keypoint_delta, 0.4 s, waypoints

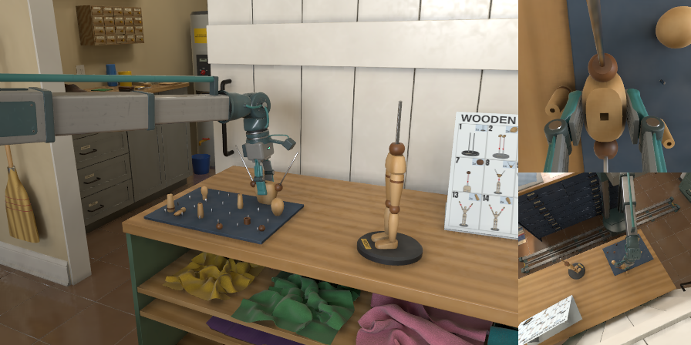R 12 419 1196, 14 99 -6, -46 0 -89, 38. Base. Camera 474, 0 30 95, 100 2 0

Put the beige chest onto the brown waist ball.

R526455475481500464512500532 B500500500
